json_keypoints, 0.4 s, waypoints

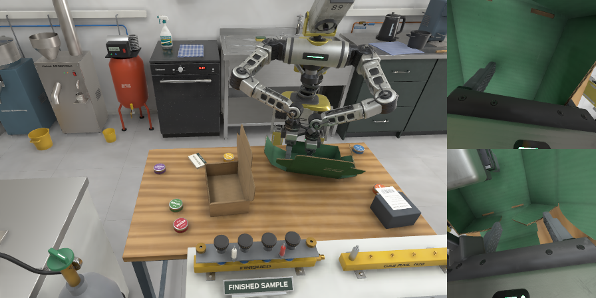R 437 -64 89, 11 0 -99, 99 1 11, 79. L 362 36 13, 3 0 -100, -100 -1 -3, 95. Base. Camera 1501 -129 883, -78 -18 -61, -23 97 1
{"right": {"points": [424.1, -64.7, 208.1, 387.8, -64.6, 83.4, 486.1, -63.9, 94.1]}, "left": {"points": [359.2, 35.5, 133.4, 304.9, 35.2, 12.0, 419.6, 35.8, 14.9]}, "base": [0.0, 0.0, 0.000]}

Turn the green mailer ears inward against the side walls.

{"right": {"points": [406.4, -65.2, 199.9, 349.3, -65.8, 83.5, 447.0, -65.1, 76.8]}, "left": {"points": [362.8, 36.3, 124.9, 305.4, 36.2, 4.9, 420.3, 36.6, 4.9]}}
